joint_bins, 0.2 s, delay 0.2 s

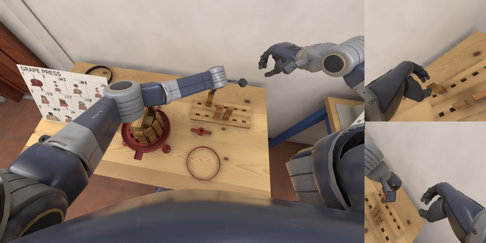R joints 91 84 -93 111 74 -43 12, 473 -341 357, 17 3 -99, 96 21 17, 18, tips 15 30 125, 23 64 126, 7 63 125, -10 40 66, -22 40 60. L joints -23 62 -79 43 29 -57 65, 543 -195 167, 0 0 -100, -97 25 0, 22, tips 15 -28 124, 24 -65 126, 7 -65 126, -10 -40 66, -21 -40 59. Torso joints 756. Base. Head -5 65. Camera 94 -8 795, 42 -4 -91, -9 -100 0

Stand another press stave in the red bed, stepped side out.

128 128 128 129 127 128 129 49 128 128 128 128 128 128 128 128 128 128 128 128 128 128 128 129 128 128 128 128 128 127 58 128 128 128 128 128 128 128 128 128 128 128 128 128 128 128 128 128 128 128 128 128
